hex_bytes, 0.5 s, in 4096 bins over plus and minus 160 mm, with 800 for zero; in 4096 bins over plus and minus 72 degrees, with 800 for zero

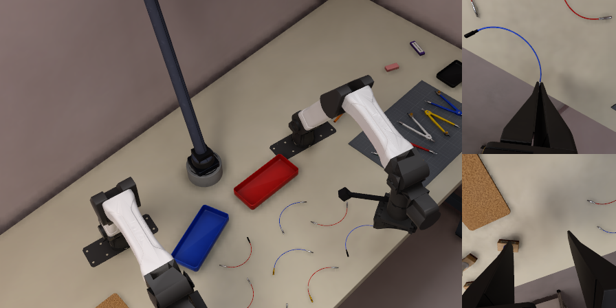R -213 1347 606, 2 100 4, 87 -4 49, 75. L 266 1388 855, 0 100 0, 41 0 91, 2. Camera 1469, -5 78 62, 100 7 0

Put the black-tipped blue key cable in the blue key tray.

8008008008008008000008187FD7C3800800800FFF
